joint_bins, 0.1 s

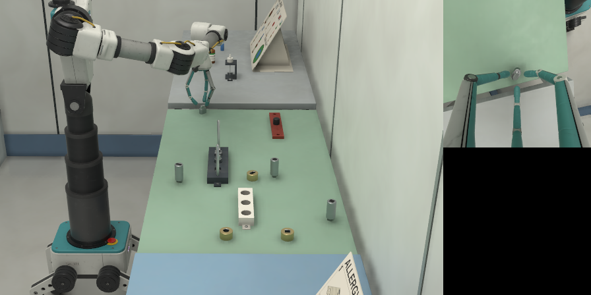R joints 72 -13 -84 61 -111 90 120, 448 266 49, 0 0 -100, -68 73 0, 37, tips 0 -26 199, 22 12 199, -22 12 200. Torso joints 401. Base. Camera 522 -2314 1109, 0 90 -44, 100 0 0

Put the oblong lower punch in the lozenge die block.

126 128 127 127 127 126 127 47 128 130 128 126 127 128 130 127 128 128 128 128 128
